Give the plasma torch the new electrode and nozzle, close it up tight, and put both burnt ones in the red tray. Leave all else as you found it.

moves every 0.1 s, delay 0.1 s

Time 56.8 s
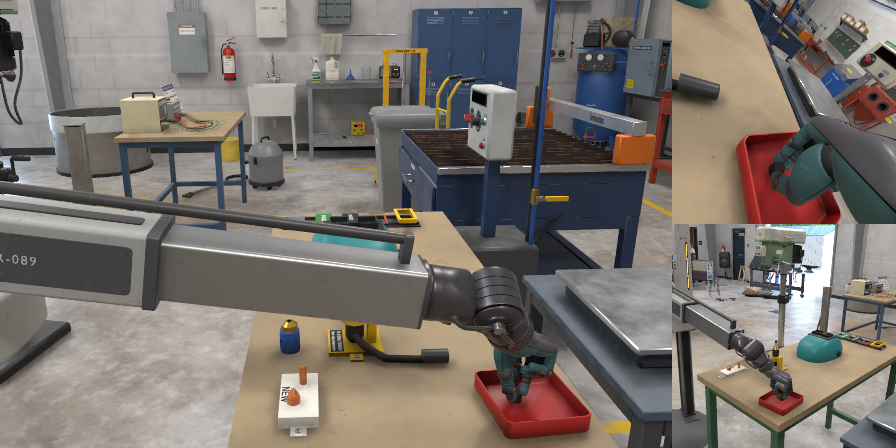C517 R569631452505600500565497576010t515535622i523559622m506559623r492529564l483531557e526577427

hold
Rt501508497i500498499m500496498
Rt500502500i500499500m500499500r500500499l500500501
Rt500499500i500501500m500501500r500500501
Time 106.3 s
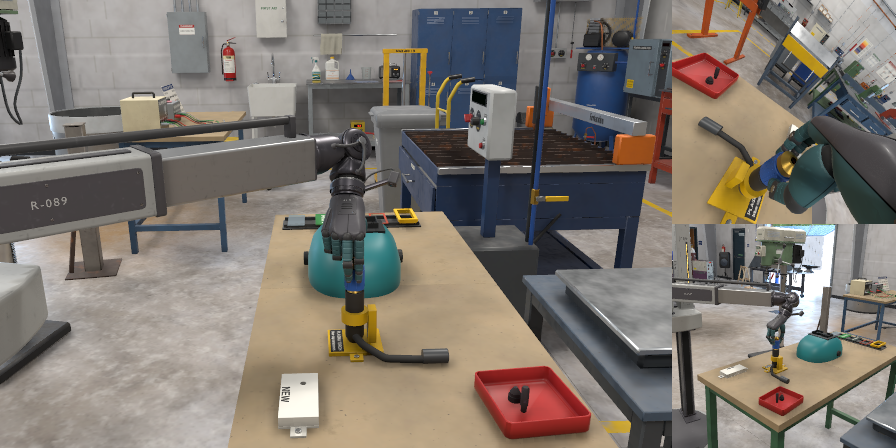C517 R507600500501600500492500400029t515526622i524569623m506569622r492528565l484531557e485549513

hold
Rt501514496i499492499m500495498
Rt500505499i500497500m500498500r500500499
R500499499500498500500t500499500i500501500m500501500r500500499l500500499
R500499499500497500500r499500500l499500500
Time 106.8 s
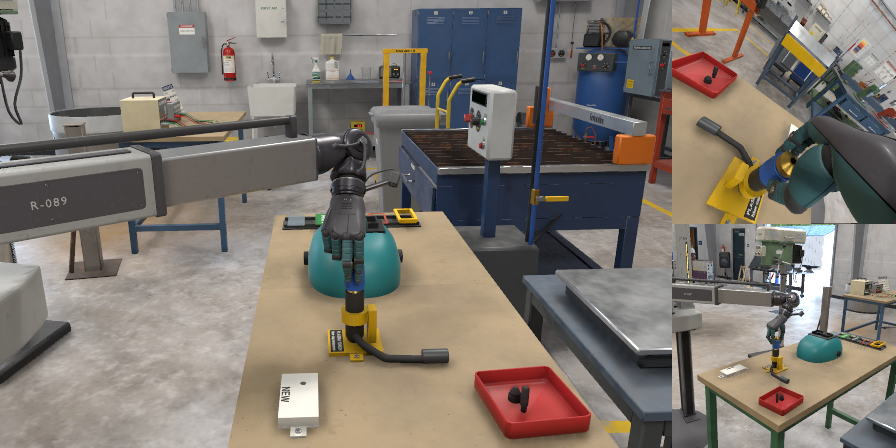C517 R507600500500600500491500400030t516524622i524569623m506569623r492528565l484531557e486549513

R500500499501492500500i499501500m500501500r499500500l500500501
R500500499501483500500t499500500i500501500m500501500r501500500l501500501
R500500499500468500500t499498500i500503500m500503500r501500500l501500500
R501500499500455500500t499497500m500503500
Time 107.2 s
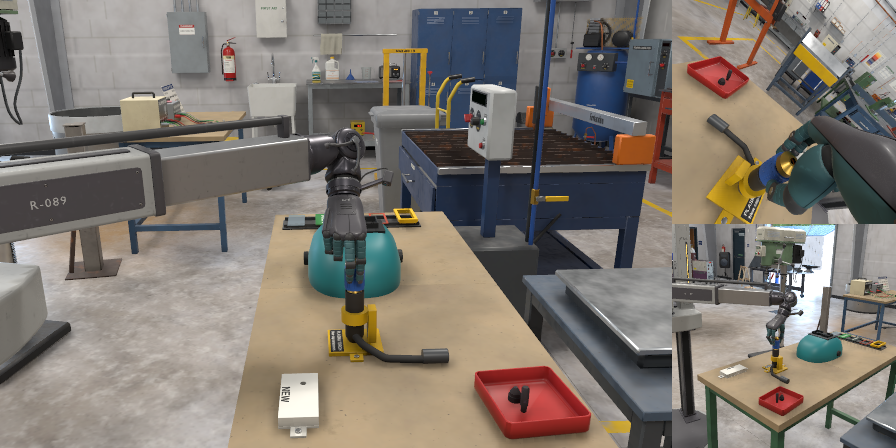C517 R507600500500600500516500401034t516523622i524572623m506572623r493528565l484531556e479549511

R501500498500448500500r499500501l500500502
R501499498500446500500m500501500r499500503l500499505
R500500499501446499500m500501500r499502507l499501507
R500500499501446499500i500501500r500502506l499501510
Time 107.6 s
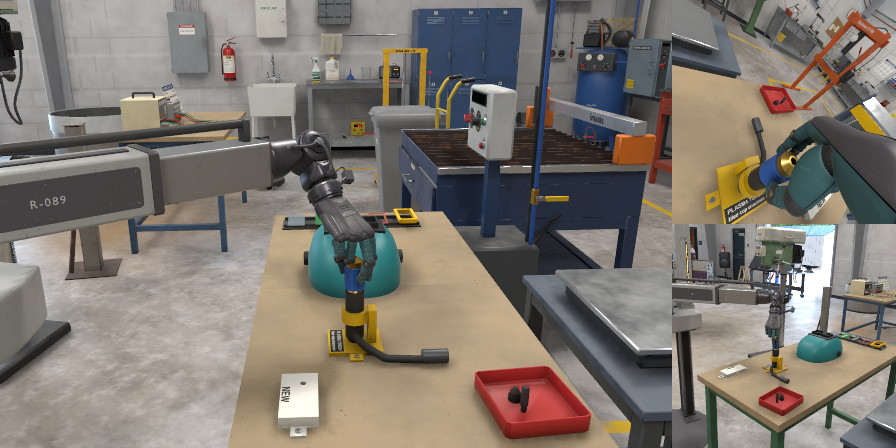C517 R507600500499600500579501439039t515520622i524574623m506574623r492529570l483531561e464549499

R501500499501446499500r500501505
R501499499501446499500r500501503l500501504
R501500498501446500500r499501503l500501502
R501499498501446500500l500501502
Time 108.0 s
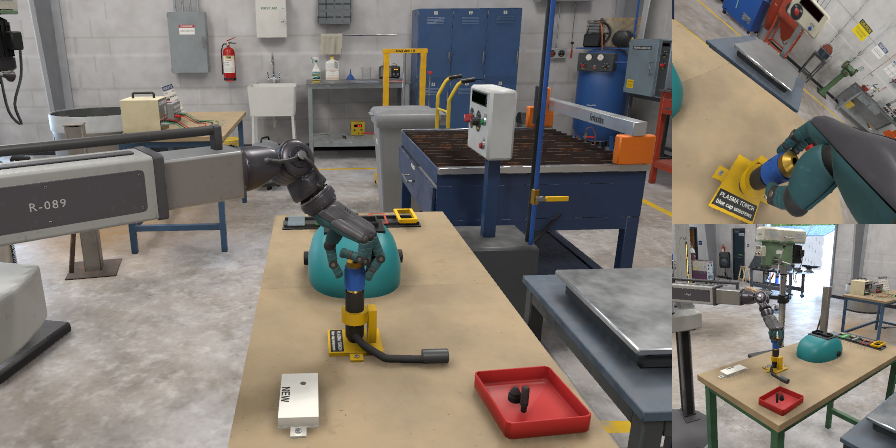C517 R507600500499600499600501502039t515520622i524575623m506574623r492530575l482532567e459549485

R501499498501446499500r500501502l500501502
R502499498502446499500
R502499498502446500500
R502499499502446501500l500500501
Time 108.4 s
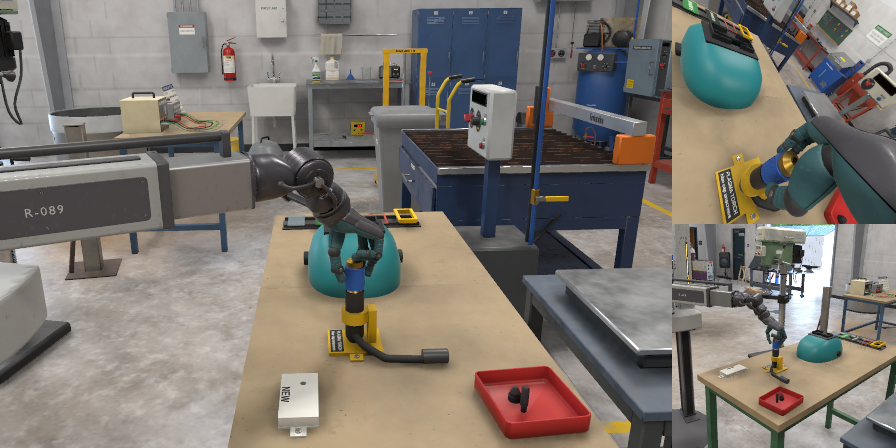C517 R507600500500600499571501571040t515520622i524575623m506574623r492532578l482533569e466549469

R502499499501446501500
R502499499501446500500
R502499499501446500500l500500501
R501499499501446501500
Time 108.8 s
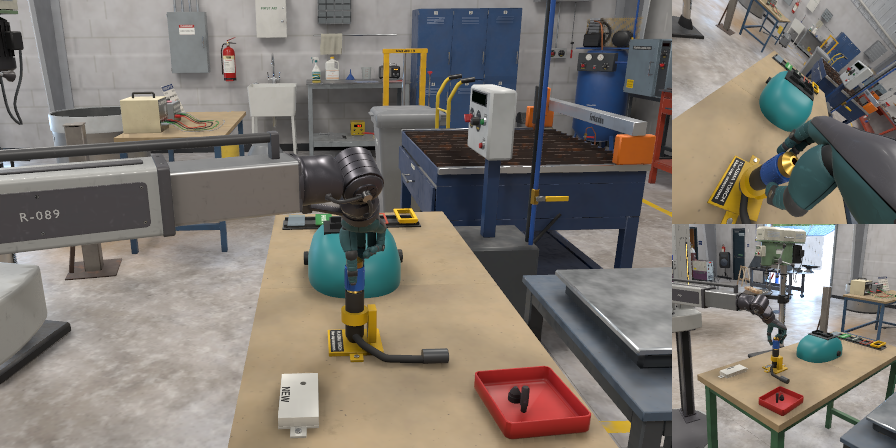C517 R507600500501600499492501600040t515520622i524575623m506574623r492532578l482532570e489549464

R501499499501446502500
R501499499500446502500
R502500499500446501500
R502499499500450501500
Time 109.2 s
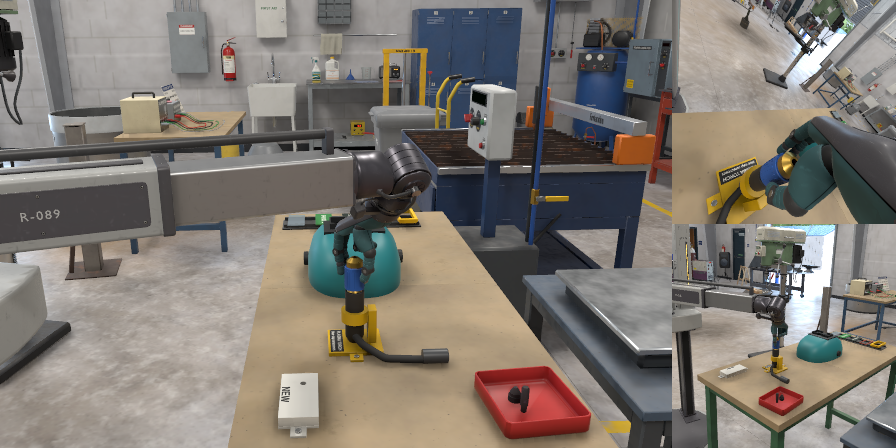C517 R507600500501600500432501573040t515520622i524575623m506574623r492532578l482532570e503549471

R501499500500468501500
R501499499500487501500
hold
hold
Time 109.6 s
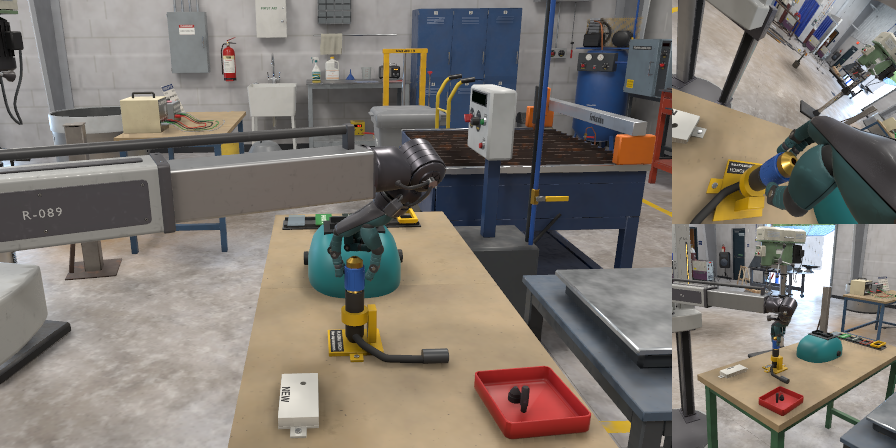C517 R507600500500600500409500542040t515520622i524575623m506574623r492532578l482532570e511549482

Rt500502500i500497500m501499500
Rt500505500i500494500m501496500
R500500499500501500500t500505500i500494500m500496500
Rt500505500i500493500m500495500
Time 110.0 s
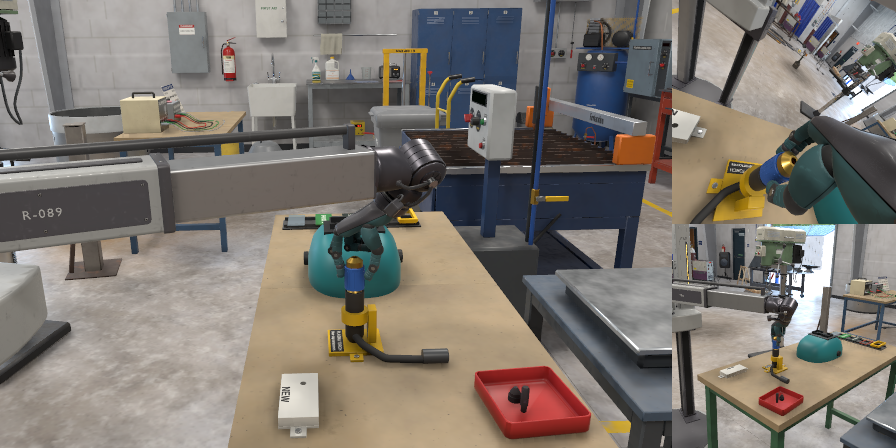C517 R507600500500600500409500542033t515523622i524571623m507572623r492532578l482532570e511549482

R501499499500501500500t500499500i500499500m500495500
R501499499500502500500t500504499i499496500m500499500
R501500499500508500500t501512496i499492498m500496498r500499497l501499498
R501500499500516500500t502519494i498488497m499492497r500499496l502499496
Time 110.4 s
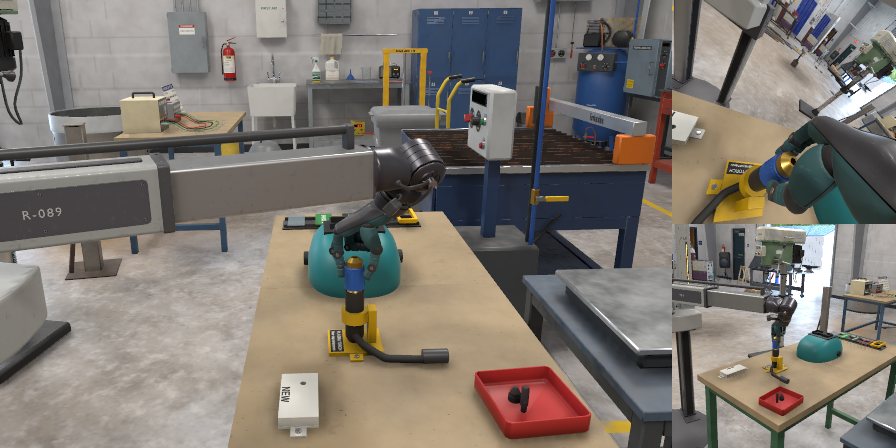C517 R507600500500600500411500545031t515524622i524570624m507570623r492532578l482532570e511549481

R500500499500531500500t502520494i498487497m499491497r500499496
R500500499500544500500m499490497r500499496l502500496
R500500499501551500500m500491497r500499496l501499496
R500500499501553499500r500499496l501499496
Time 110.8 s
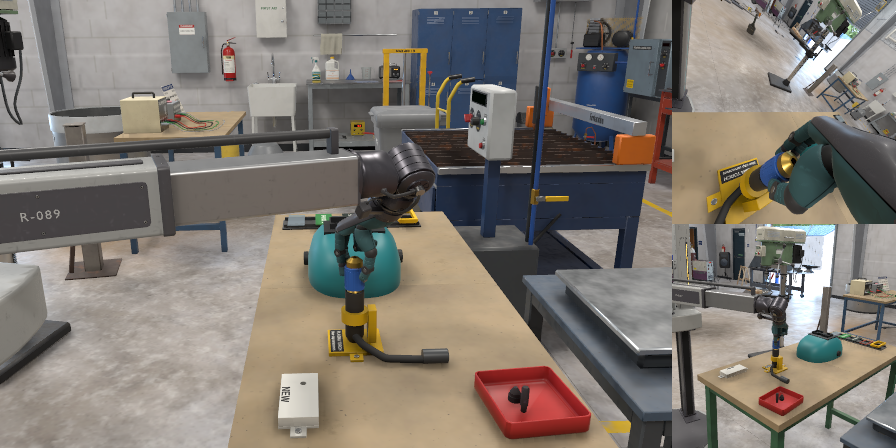C517 R507600500499600499442500582029t515525622i524568623m506569623r492530573l483531565e505549473

R500500498500554499500r500499496l501499496
R500500499500553500500r500499496l501500496
R500500499500553500500r500499496
R500500499500553499500r500499496l500500498
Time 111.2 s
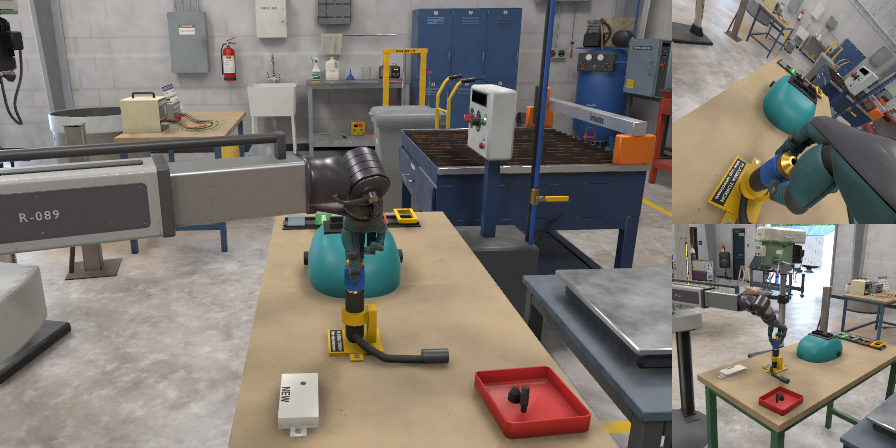C517 R507600500499600500515500599029t514525622i524568623m506569622r492529569l484530559e486549464

R500500499500553499500r500500496l500501498
R500500499500553499500t504520493
R500500499499554499500
R500500499499553499500t504520494r500500497
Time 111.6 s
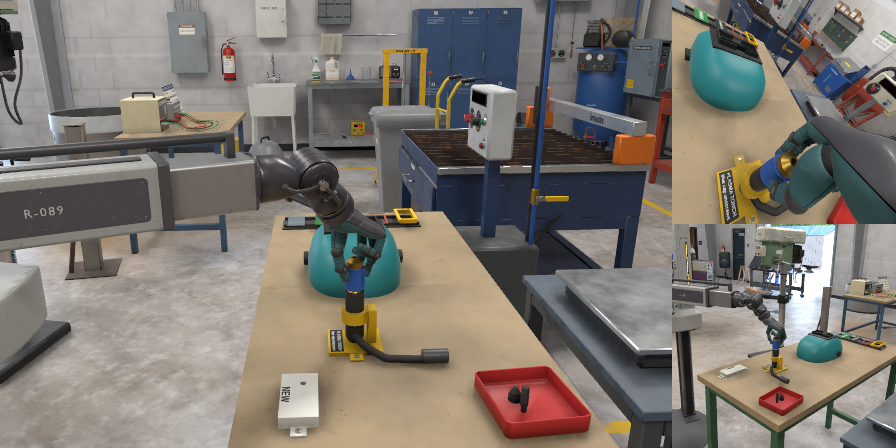C517 R507600500499600501580501560029t514525622i524568623m506569623r492529565l483531557e467549467

R500500499499553499500
R500500499499554500500
R500500499499554500500
R500500499498554500500
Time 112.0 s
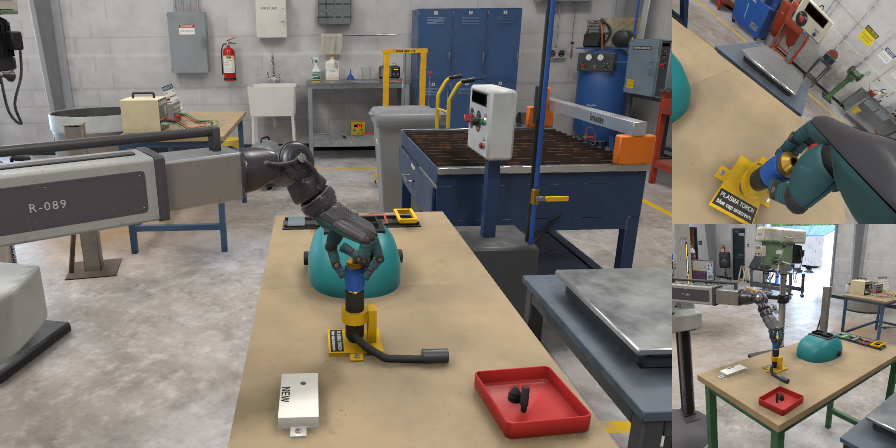C517 R507600500499600502599501488029t514526622i524569623m506569623r492529564l483531556e459549482

R500500499498554500500
R500500499498554501500
R500500499499554501500
R500499499499554501500
